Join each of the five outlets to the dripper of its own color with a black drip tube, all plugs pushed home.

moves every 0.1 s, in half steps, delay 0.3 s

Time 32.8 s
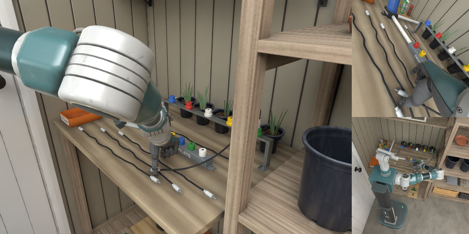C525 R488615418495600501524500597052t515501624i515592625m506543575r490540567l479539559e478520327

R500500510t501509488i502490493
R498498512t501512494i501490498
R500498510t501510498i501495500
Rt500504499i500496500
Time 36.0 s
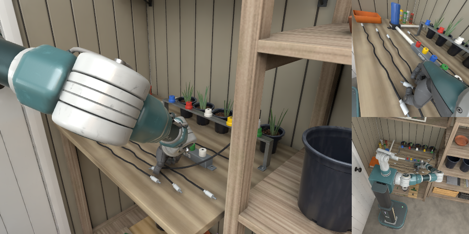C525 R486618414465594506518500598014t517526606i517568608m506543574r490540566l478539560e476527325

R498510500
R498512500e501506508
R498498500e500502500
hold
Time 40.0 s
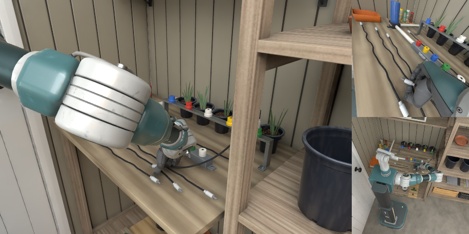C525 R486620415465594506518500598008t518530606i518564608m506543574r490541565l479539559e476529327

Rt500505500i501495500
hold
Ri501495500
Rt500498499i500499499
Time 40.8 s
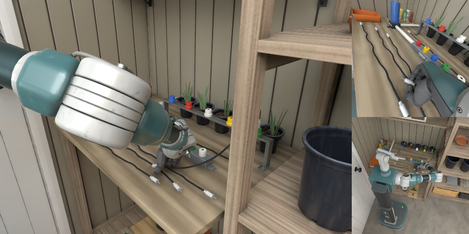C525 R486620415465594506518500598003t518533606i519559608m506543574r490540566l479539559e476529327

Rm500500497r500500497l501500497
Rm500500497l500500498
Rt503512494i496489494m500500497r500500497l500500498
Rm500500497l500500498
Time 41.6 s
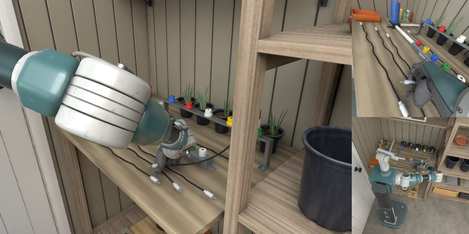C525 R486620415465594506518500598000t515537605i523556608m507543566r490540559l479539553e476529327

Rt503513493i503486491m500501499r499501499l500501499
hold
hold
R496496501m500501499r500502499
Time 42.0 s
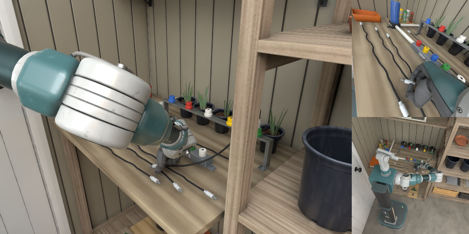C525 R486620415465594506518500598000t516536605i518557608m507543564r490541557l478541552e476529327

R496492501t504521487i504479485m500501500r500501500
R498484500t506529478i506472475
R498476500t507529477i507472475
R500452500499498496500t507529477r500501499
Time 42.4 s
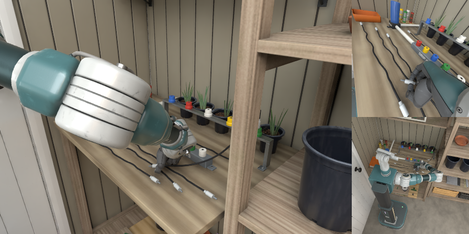C525 R486619415465594506518500598000t516536605i519557608m506545563r490542556l478541551e476529326

R503432504498494488500
R509430509496490474500
R514444514494484460500
R519458515494480452500e509452509
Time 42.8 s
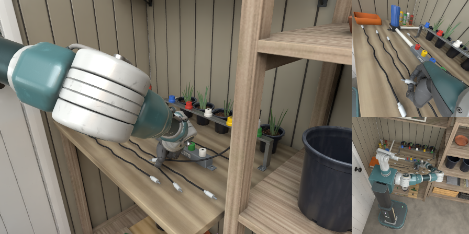C525 R487612415467594506517500599000t515538605i519557608m506545563r490543556l478541551e477526325

R519466515496478450500
R516470514498478450500
R516474514500480449500
R519476515504480451500
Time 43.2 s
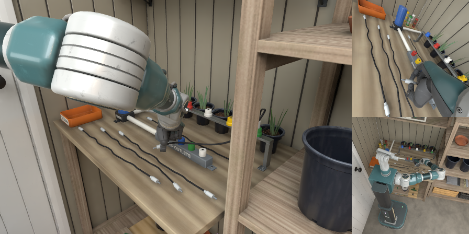C525 R491602418494600500505500600000t515538605i519557608m506545563r490543556l478541551e478516324

R519478515504480451500
R519480515506478450500
R519480515508478450500
R519484515511480452500
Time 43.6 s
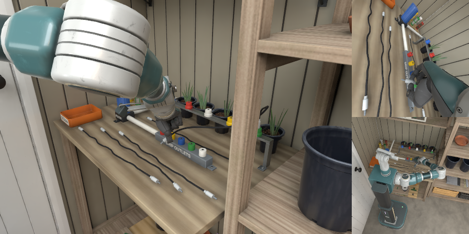C525 R497597421528596503491500600000t515538605i519557608m506545563r490543556l478541551e478512325

R519488515513480451500
R519494517515480451500
R521498519517480451500
R523502519517480453500
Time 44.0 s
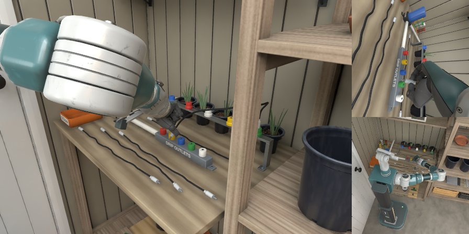C525 R502592424557581514476500597000t515538605i519557608m506545563r490543556l478541551e477517322

R523506519519480454500
R521510519518482459500
R519512517517484465500
R521512517515486469500
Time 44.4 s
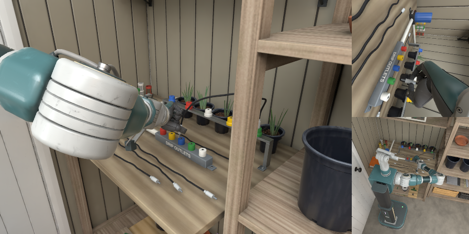C525 R508591429577555531463500593000t515538605i519557608m506545563r490543556l478541551e473527319

R522518513511490478500e443598501
R520520509506496485500e447586508
R513512506505498491500e463558510
R505504503e479530505
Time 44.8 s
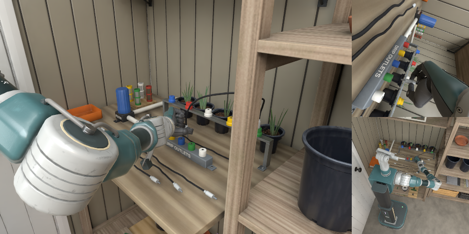C525 R513594433583533546452500588000t515538605i519557608m506545563r490543556l478541551e465545317

Re492512501
R496496503
hold
hold
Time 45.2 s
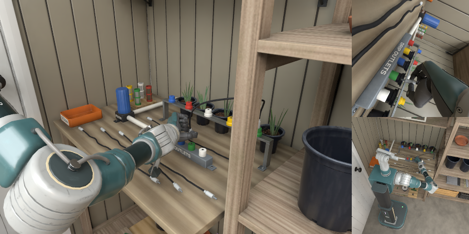C525 R515596434583528548451500587000t515538605i519557608m506545563r490543556l478541551e458557318

hold
hold
R496496503
R494494503
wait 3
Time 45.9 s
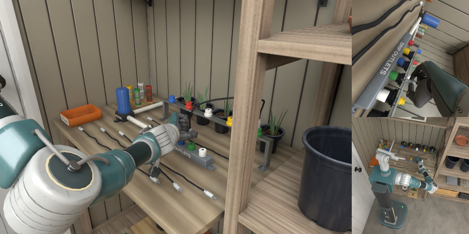C525 R515596434584527548451500587000t515538605i519557608m506545563r490543556l478541551e458557318

R496500503496498515500
R498506500492498528500
R501506496491500522500
R497512496
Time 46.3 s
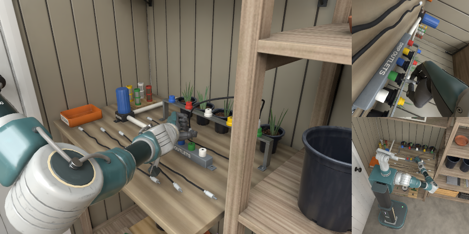C525 R515596434584527548451500587000t515538605i519557608m506545563r490543556l478541551e459556318

R496510499498500502500
R496510501
R499506504
R501504508
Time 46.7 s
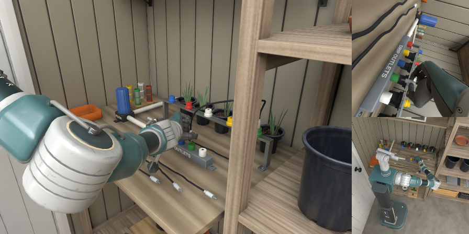C525 R515598434579540546451497587000t515538605i519557608m506545563r490543556l478541551e466547319

R501500508
R501500506
R496502503
R494504499
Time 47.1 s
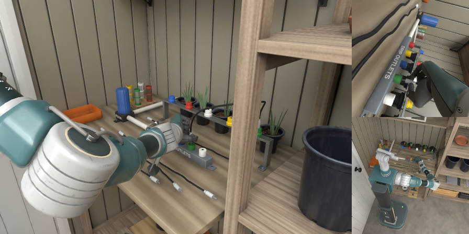C525 R516600434579541546451497587000t515538605i519557608m506545563r490543556l478541551e465549320

hold
hold
hold
hold
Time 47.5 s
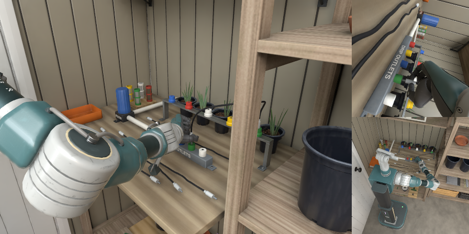C525 R516601434579541546451497587000t514538604i519557608m506545563r490543556l478541551e464550321

hold
R499506494
R500514490t509528478i508470474
R500520488
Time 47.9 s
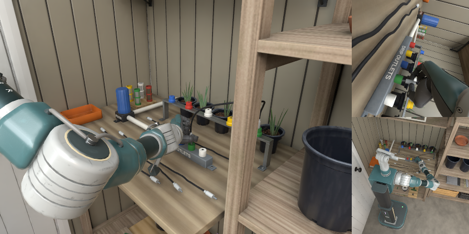C525 R516601434579541546450497587000t514538604i519557608m506545563r490543556l478541551e464550321

R500526488
R500528490t508526480
R500532490
R498536490498500500500
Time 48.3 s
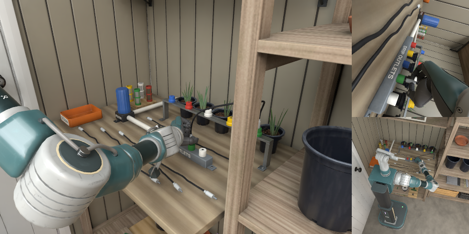C525 R516602433579540547450496587000t514540604i518559608m506545563r490543556l478541551e461554320

R500538488
hold
hold
R495522493
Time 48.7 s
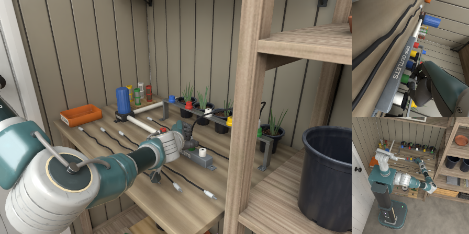C525 R517605433579540547450496587000t514542603i518561608m506545563r490543556l478541551e457559321

hold
hold
hold
hold
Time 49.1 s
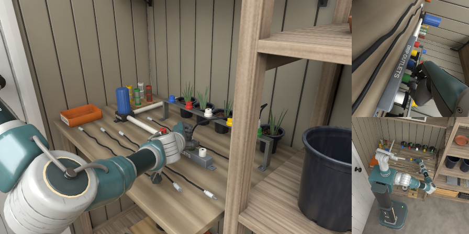C525 R517605432579540547451496587000t513544601i518563609m506545563r490543556l478541551e456561321

hold
R486506502t509520484i509465472
R480496511t507512493i506473482m500500502r500499502l500499501
R480494511t504495501i502491494m500498507r500498506l501499503
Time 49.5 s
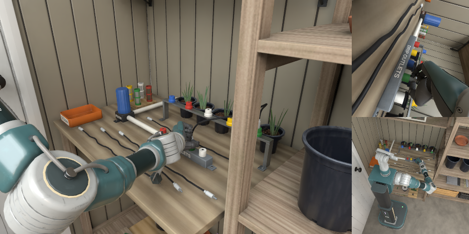C525 R517605432579540547451496587000t513544601i518563609m506545563r490543556l478541551e456561321

R479494505t503485504i500505498m500500508r500499506l501498507
R473492496t502486504i499509499m500500506r500499504
R466486489t502487503i499510500m500500502r500500502
R464476488497500505500t500495501i499504500m500499503r500500502l500500502
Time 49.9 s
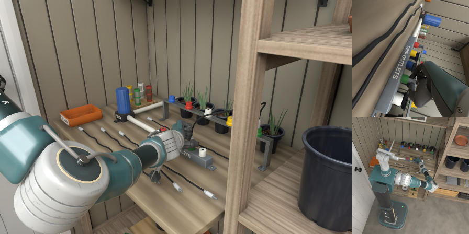C525 R516605433579540546451496587000t515538603i518560609m507544568r490542560l478540553e460556320

R460472488491500509500t500499500r500500502l500500502e547414489
R459470484488502512500i500499501r500500502e543410491
R445474497486508516500t500501500e537426506
R431476513485516523500i500499500r500499501e539438526
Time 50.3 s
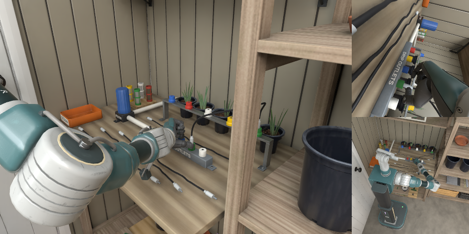C525 R509602431578543546451497587016t517525607i517569607m507544573r490541563l479539558e463550318

R419480527484522527500r500499501e538456547
R411484538485528533500e534476561
R402486546486532537500e530494576
R397486551486534539500
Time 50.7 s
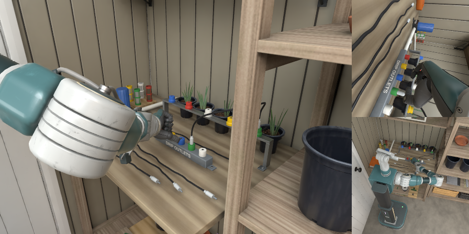C525 R498597431575556535458499591015t517526607i517568608m506543574r490541565l478539560e472534319

R397486553490536538500
R399486554494538537500
R402488556496538537500e500532603
R402488556498536537500
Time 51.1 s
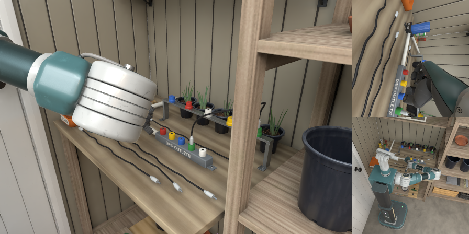C525 R478595440563577513480499598014t517526607i517568607m507543574r490540566l479539560e478532334

R404488558500536536500
R402492556504538536500
R402494556506538536500e467544586
R402496556510536535500e460544579
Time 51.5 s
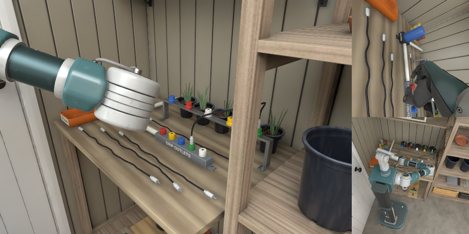C525 R457594451542591498506500600014t517526607i517568607m507543574r490540566l479539560e478538355

R404498556512536535500e452548570
R402506556514538534500e443556564
R404514556516538534500e436558557
R404528556519536531500e428564546
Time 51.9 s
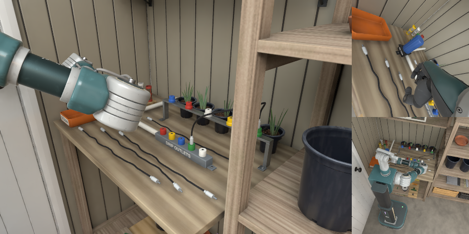C525 R437593463516599495532500595014t517526607i517568607m507543574r490540566l479539560e471548374

R405542552521536529500e422566535
R411564549520534527500
R424578542518528522500
R453574526512516512500
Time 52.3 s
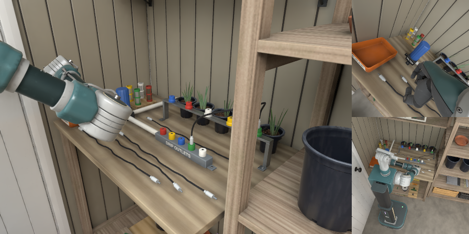C525 R416597475492600505556500583014t517526607i517568607m507543574r490540566l479539560e458560386

R481556509
R500532500502502500500
R500514498
hold
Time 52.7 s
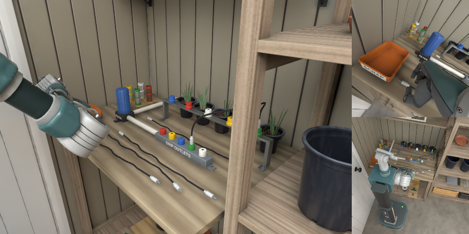C525 R403612482481597518569500572014t517526607i517568607m507543574r490540566l479539560e443572388

hold
hold
hold
R500500498
R502502498
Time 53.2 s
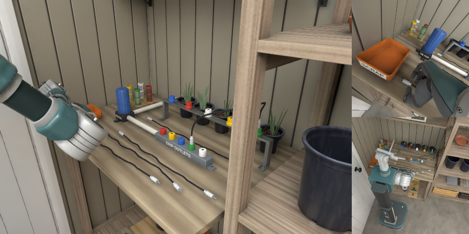C525 R403614482481597518569500572014t517526607i517568607m507543574r490540566l479539560e441573387

R502502498
hold
hold
hold
R498502500
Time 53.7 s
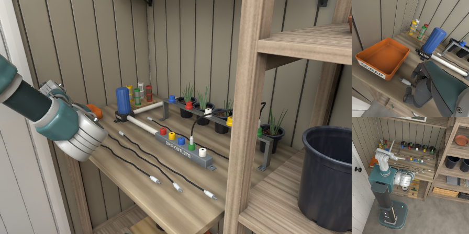C525 R403615482482597518569500572014t517526607i517568607m507543574r490540566l479539560e442573387

R498506502500502500500e501496504
R499508504500504500500
R499508506500504500500
R497510507500504500500
R497510505
R496510503500502500500
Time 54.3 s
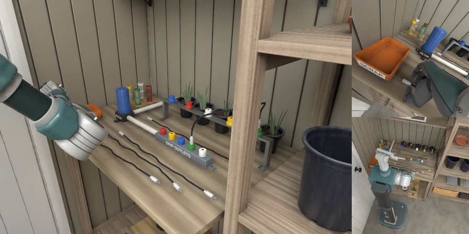C525 R404616482482597518570500571014t517526607i517568607m507543574r490540566l479539560e442573387

R498510500
R498510500
R500510500
R498510500
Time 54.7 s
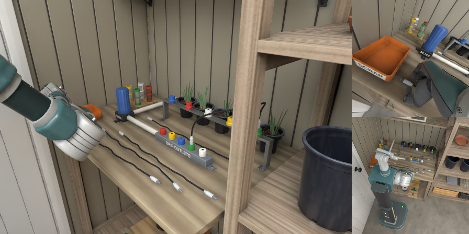C525 R404618483482597518572500570014t517526607i517568607m507543574r490540566l479539560e440574388

R498510498
R498508498
hold
hold
